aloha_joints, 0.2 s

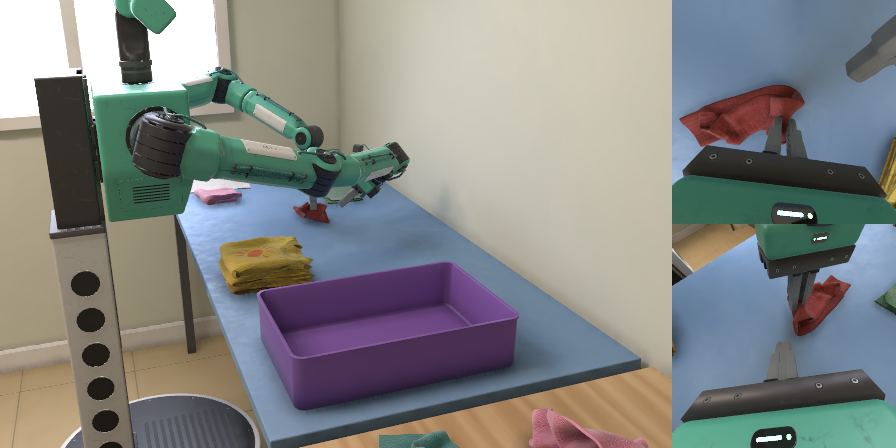R joints 71 -12 -69 28 103 -99 -107, 616 148 83, -61 40 -69, 55 83 0, 0. L joints 91 50 -112 106 92 -61 33, 551 233 55, -1 -18 -98, -33 -93 18, 8. Torso joints 635. Base. Camera -58 -1732 740, 31 89 -34, 94 -33 -2
[1.592, 0.879, -1.953, 1.844, 1.606, -1.070, 0.584, 0.07, 1.234, -0.207, -1.200, 0.495, 1.805, -1.736, -1.862, 0.00, 0.635, 0.000, 0.000, 0.000]

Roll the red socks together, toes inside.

[1.549, 0.931, -1.906, 1.803, 1.732, -1.032, 0.502, 0.06, 1.234, -0.207, -1.200, 0.494, 1.805, -1.737, -1.863, 0.00, 0.635, 0.000, 0.000, 0.000]
